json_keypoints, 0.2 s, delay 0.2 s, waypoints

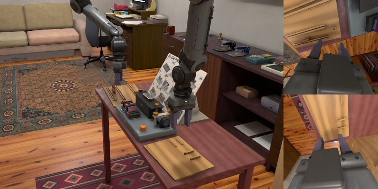R 129 -421 172, 0 0 -100, 99 -17 0, 50. L 194 209 144, -1 0 -100, -64 -77 1, 56. Base. Camera -540 -1175 718, 50 77 -39, 84 -54 1
{"right": {"points": [129.3, -420.0, 292.1, 94.6, -414.4, 172.1, 164.0, -426.6, 172.1]}, "left": {"points": [194.4, 209.2, 263.8, 169.0, 179.5, 144.1, 218.1, 237.9, 143.5]}, "base": [0.0, 0.0, 0.000]}

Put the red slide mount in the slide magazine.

{"right": {"points": [128.9, -421.5, 292.2, 94.3, -414.9, 172.2, 163.8, -426.6, 172.2]}, "left": {"points": [209.9, 281.4, 240.7, 194.5, 245.8, 120.9, 225.0, 315.8, 120.5]}, "base": [0.0, 0.4, 0.000]}
